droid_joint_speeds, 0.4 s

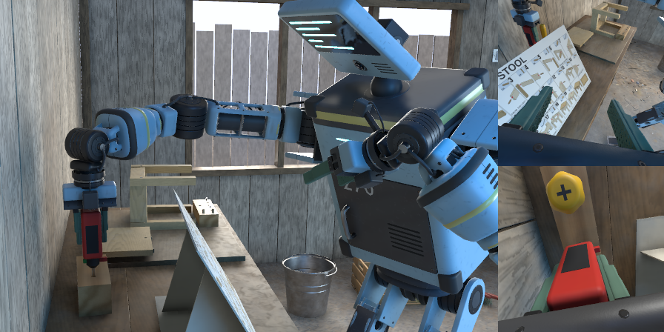R joints 120 35 -109 53 -76 83 -50, 640 -362 963, -2 0 -100, -91 41 2, 42. L joints 76 42 -24 120 110 -81 -33, 408 112 1156, -2 -87 -50, -98 12 -16, 74. Torso joints 441. Base. Camera 1233 827 1405, -65 -73 -21, -75 66 2

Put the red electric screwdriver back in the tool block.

[0.00, 0.00, 0.00, -0.01, 0.00, 0.00, -0.01, 0.32, 0.00, 0.00, 0.00, 0.00, 0.00, 0.00, 0.00, 0.33, 0.000, 0.000, 0.000, 0.000]
